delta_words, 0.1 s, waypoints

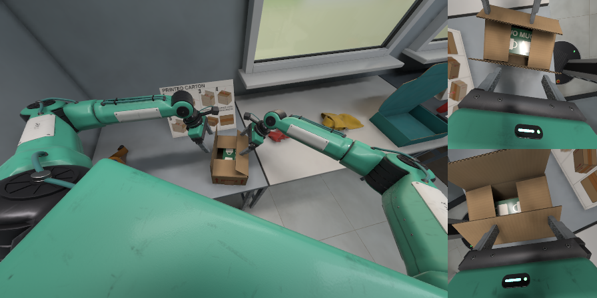R 92 602 435, -53 85 5, 9 0 100, 110. L -67 530 395, 34 94 -3, -9 0 -100, 90. Base. Camera 1565, 0 83 55, 100 0 0

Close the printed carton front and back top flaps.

R left 1 down 2 near 1 tipaway 1 tipright 1 open 1 L left 11 down 47 near 5 tipnear 1 tipright 6 B500500499
